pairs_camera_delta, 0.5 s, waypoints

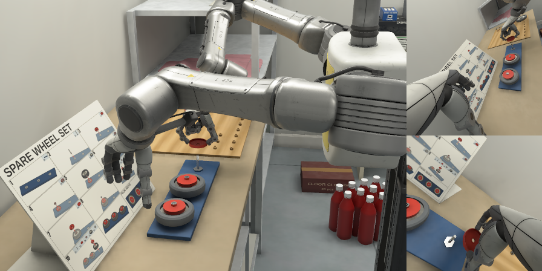R -17 22 1479, 6 91 40, -97 -4 24, 33, tips 14 16 126, 16 84 125, 7 48 72, -11 46 63. L -132 101 955, 3 91 41, 55 32 -77, 104, tips 9 10 133, 25 -112 135, 6 -113 135, -11 -113 131. Base. Camera 708, -4 -91 -41

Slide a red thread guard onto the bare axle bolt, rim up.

R: position x=-2 y=+15 z=-37 rotation rx=-0.1 ry=-1.6 rz=-1.2 grip=-15 thumb thumb_x=+0 thumb_y=+4 thumb_z=+0 index index_x=+1 index_y=-4 index_z=+0 middle middle_x=+0 middle_y=-1 middle_z=+1 ring ring_x=+0 ring_y=-1 ring_z=+1 | L: position x=+0 y=+0 z=+0 rotation rx=-0.2 ry=-0.3 rz=-0.3 | base forward=+0 left=+0 turn_left=+0.0
